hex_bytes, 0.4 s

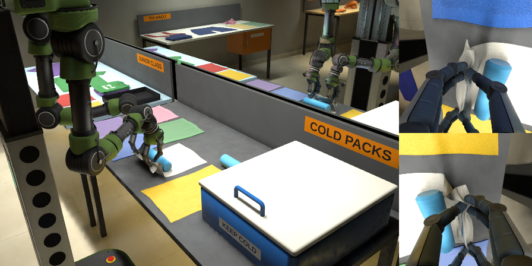R -241 776 1379, -17 98 -12, -80 -21 -56, 0, tips 0 -6 145, 12 6 146, -12 8 146. L -316 776 1496, -17 98 -13, 80 21 56, 0, tips 0 7 146, 12 -5 146, -12 -7 146. Base. Camera 1644, -2 42 91, 100 4 0

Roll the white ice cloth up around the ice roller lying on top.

8086E17216AB803803FFF8008008008008008008008008007FC91C72D9487FC7FFFFF800800800800800800800800800800800800
